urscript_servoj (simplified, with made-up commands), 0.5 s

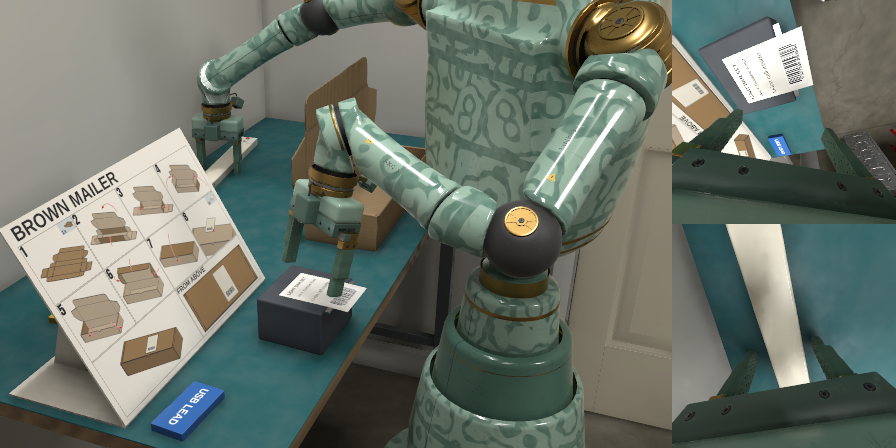R joints 43 76 -72 53 120 -66 -60, 330 -679 15, 1 0 -100, -76 65 0, 74. L joints 57 22 -65 109 90 -132 125, 453 81 142, 25 3 -97, -12 99 0, 110. Torso joints 353. Base. Camera 875 970 688, -41 -80 -43, -89 46 1
right: servoj([0.7567, 1.3266, -1.2488, 0.9280, 2.0975, -1.1544, -1.0499])
right: rq_move(83)
left: servoj([0.9905, 0.3902, -1.1291, 1.9073, 1.5732, -2.2997, 2.1743])
left: rq_move(0)
set_torso([0.353])
set_base([0.000, 0.000, 0.0000])

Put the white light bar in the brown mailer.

right: servoj([0.7616, 1.3438, -1.2456, 0.9522, 2.0959, -1.1670, -1.0343])
right: rq_move(182)
left: servoj([0.9902, 0.3912, -1.1290, 1.9087, 1.5736, -2.2998, 2.1746])
